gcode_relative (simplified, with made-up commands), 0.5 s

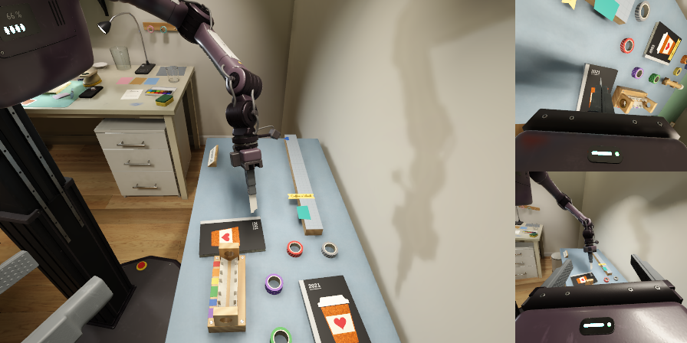R 364 -320 413, 27 96 -7, 92 -24 31, 110. L 464 118 128, 20 -38 -90, 42 -80 43, 0. Base. Camera 547 -402 628, -10 77 -63, 99 16 3

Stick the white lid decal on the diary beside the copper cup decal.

T1 G91 G1 X0.0 Y-0.5 Z-0.1
T2 G91 G1 X-4.9 Y-73.3 Z-30.0 A0.1 B0.4 C-10.0 S0.0
